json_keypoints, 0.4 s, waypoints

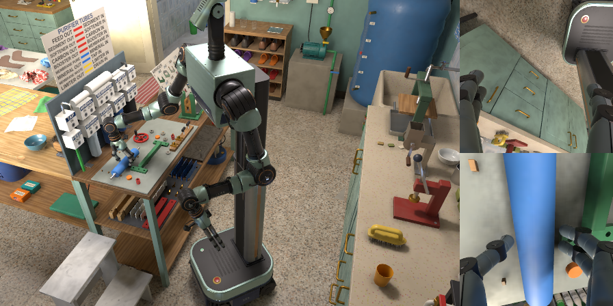R 452 -384 39, -12 12 -98, -70 69 18, 58, tips 0 -38 146, 12 37 147, -12 37 147. L 223 313 77, -36 17 -92, -5 -99 -16, 126, tips 0 75 145, 12 -74 147, -12 -74 147. Base. Camera 567 1232 1293, -33 -71 -62, -91 42 -1
{"right": {"points": [466.6, -398.8, 157.0, 479.0, -410.7, 32.0, 424.6, -356.8, 45.7], "thumb": [0.0, -38.0, 145.6], "index": [11.5, 37.2, 146.9], "middle": [-11.5, 36.6, 146.7]}, "left": {"points": [266.6, 293.2, 186.8, 219.2, 241.2, 65.1, 226.9, 385.2, 88.3], "thumb": [0.0, 75.1, 145.4], "index": [11.5, -74.1, 146.5], "middle": [-11.5, -74.1, 146.5]}, "base": [0.0, 0.0, 0.000]}

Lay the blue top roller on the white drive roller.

{"right": {"points": [466.8, -398.2, 153.8, 477.2, -409.9, 29.3, 426.4, -358.5, 41.8], "thumb": [0.0, -34.0, 145.6], "index": [11.5, 33.2, 146.9], "middle": [-11.5, 32.6, 146.7]}, "left": {"points": [265.6, 293.1, 187.1, 218.9, 241.2, 65.2, 226.4, 385.2, 88.5]}, "base": [-0.1, 0.0, 0.000]}
